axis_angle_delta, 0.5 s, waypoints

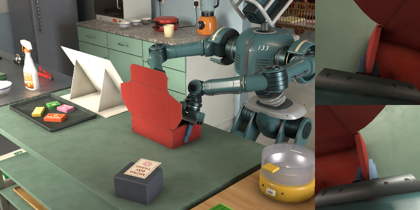R 559 -228 25, 42 0 -91, 0 -100 0, 9. L 555 13 23, 39 0 -92, 1 -100 0, 9. Base. Camera 1680 1146 777, -62 -70 -36, -74 67 -3

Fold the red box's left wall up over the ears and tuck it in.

right position: 0.1 0.0 -0.1; rotation: -0.57 -0.41 -0.71 0.7; gripper: 3.2
left position: 0.1 0.0 0.0; rotation: 0.66 -0.75 0.00 0.5; gripper: 3.2
